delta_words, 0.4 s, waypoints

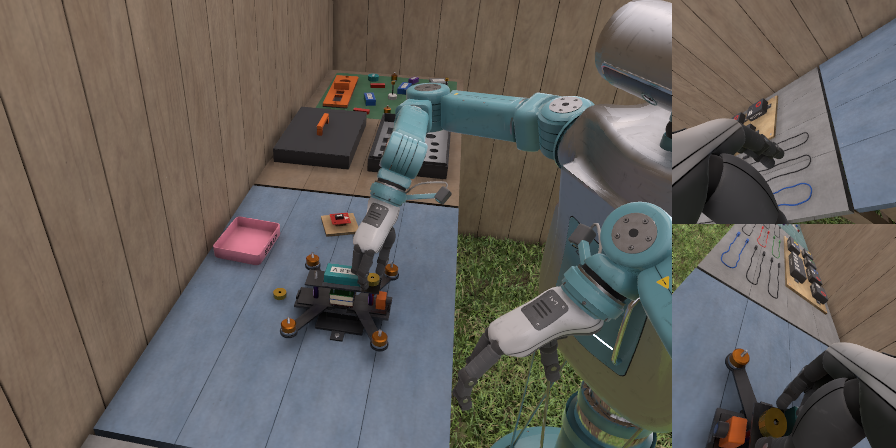R 71 636 787, 0 100 0, -60 0 -80, 20, tips 15 22 124, 15 71 125, 6 44 75. L 207 517 444, 0 100 0, 97 0 25, 96, tips 15 12 123, 21 -106 124, 4 -106 125. Base. Camera 744, 0 55 83, 100 -1 0

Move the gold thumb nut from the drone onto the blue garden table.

R right 0 close 8t500506500i500496500m500500500 L right 0
